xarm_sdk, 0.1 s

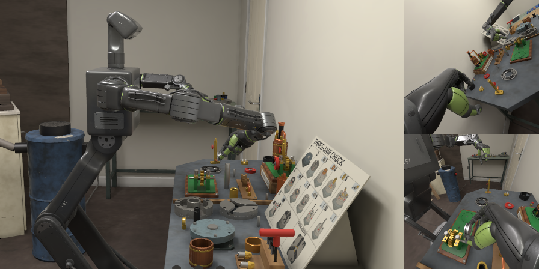R 428 -193 145, -64 1 -77, -1 100 2, 16, tips 15 25 124, 15 67 125, 6 45 63, -10 42 56, -22 42 51. L 365 334 205, 27 -31 -91, -61 68 -41, 35, tips 15 -13 125, 15 -81 126, 6 -43 74, -10 -40 66, -21 -39 60. Base. Camera 305 -1729 546, 3 98 -21, 100 -3 3
right.set_servo_cartesian([427.6, -193.2, 144.6, 178.4, -40.0, -178.3])
right.set_gripper_position(139)
right.move_thumb(15.1, 25.3, 124.1)
right.move_index(14.9, 66.7, 125.4)
right.move_middle(6.5, 45.3, 62.7)
right.move_ring(-10.4, 42.4, 55.9)
right.move_little(-22.1, 42.2, 50.7)
left.set_servo_cartesian([365.4, 333.8, 205.3, -155.7, -0.2, -137.9])
left.set_gripper_position(307)
left.move_thumb(14.7, -12.7, 124.8)
left.move_index(15.1, -81.3, 125.7)
left.move_middle(6.3, -43.4, 74.3)
left.move_ring(-9.8, -40.3, 66.0)
left.move_little(-21.5, -39.3, 59.7)
base.move(0.0, 0.0, 0.0)

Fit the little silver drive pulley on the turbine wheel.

right.set_servo_cartesian([425.4, -204.1, 104.0, 179.7, -42.9, -179.1])
right.set_gripper_position(6)
right.move_thumb(16.1, 34.7, 122.1)
right.move_index(16.2, 58.2, 123.6)
right.move_middle(6.5, 45.0, 62.7)
right.move_ring(-10.6, 42.6, 55.8)
right.move_little(-21.7, 42.2, 50.6)
left.set_servo_cartesian([365.7, 333.3, 205.5, -155.7, -0.2, -138.0])
left.set_gripper_position(303)
left.move_thumb(14.7, -12.5, 124.8)
left.move_index(15.0, -81.1, 125.7)
left.move_middle(6.3, -43.4, 74.4)
left.move_ring(-9.8, -40.4, 66.1)
left.move_little(-21.3, -39.3, 59.7)
base.move(0.1, -0.2, 0.0)
